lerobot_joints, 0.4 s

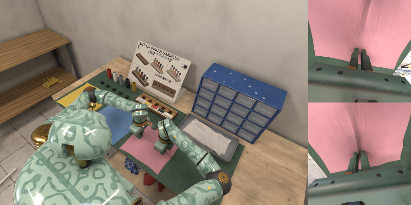R joints 91 28 -84 110 -136 116 134, 440 -81 21, 0 0 -100, 100 -1 0, 9. L joints 91 27 -84 110 -136 116 134, 438 76 21, 0 0 -100, -100 0 0, 9. Torso joints 272. Base. Camera 8 -300 884, 57 39 -72, 61 -79 5
{"right_j1.pos": 91.3, "right_j2.pos": 27.8, "right_j3.pos": -83.5, "right_j4.pos": 110.4, "right_j5.pos": -135.7, "right_j6.pos": 116.5, "right_j7.pos": 133.6, "right_grip.pos": 8, "left_j1.pos": 91.3, "left_j2.pos": 26.9, "left_j3.pos": -83.6, "left_j4.pos": 110.3, "left_j5.pos": -135.6, "left_j6.pos": 116.4, "left_j7.pos": 133.8, "left_grip.pos": 8, "t1.pos": 272.4, "forward.pos": 0.0, "left.pos": 0.0, "turn_left.pos": 0.0}

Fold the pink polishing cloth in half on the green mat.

{"right_j1.pos": 92.1, "right_j2.pos": 27.7, "right_j3.pos": -83.2, "right_j4.pos": 110.4, "right_j5.pos": -135.1, "right_j6.pos": 117.1, "right_j7.pos": 133.4, "right_grip.pos": 3, "left_j1.pos": 92.1, "left_j2.pos": 26.9, "left_j3.pos": -83.3, "left_j4.pos": 110.3, "left_j5.pos": -135.0, "left_j6.pos": 117.1, "left_j7.pos": 133.5, "left_grip.pos": 0, "t1.pos": 272.5, "forward.pos": 0.0, "left.pos": 0.2, "turn_left.pos": 0.0}
